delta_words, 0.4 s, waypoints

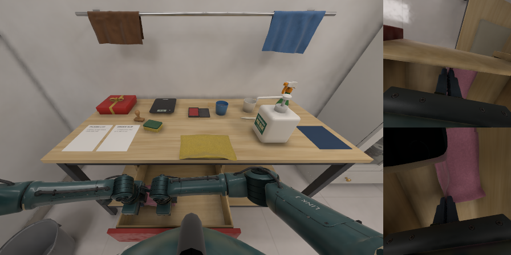R -101 607 237, -1 98 17, -1 -17 98, 3. L -221 609 239, -1 99 17, 0 -17 99, 4. Base. Head 0 38. Camera 1217, 0 62 79, 100 0 0

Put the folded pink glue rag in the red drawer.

R down 7 near 8 tipnear 2 open 1 L down 7 near 8 tipnear 2 B500500500
